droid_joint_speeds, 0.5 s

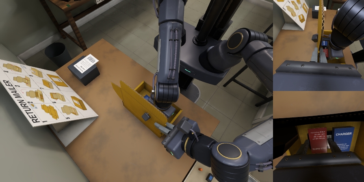R joints -39 64 -10 70 -9 57 39, 503 95 26, 0 0 -100, 0 -100 0, 67. L joints 39 65 75 67 -33 78 -72, 577 140 166, -3 -77 -64, -100 5 0, 6. Torso joints 515. Base. Camera 713 165 643, -33 -33 -88, -68 74 -2

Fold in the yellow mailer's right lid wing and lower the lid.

[-0.04, -0.14, 0.00, -0.03, 0.01, 0.18, -0.01, 0.40, 0.00, 0.00, 0.00, 0.00, 0.00, 0.00, 0.00, 1.00, 0.000, 0.000, 0.000, 0.000]
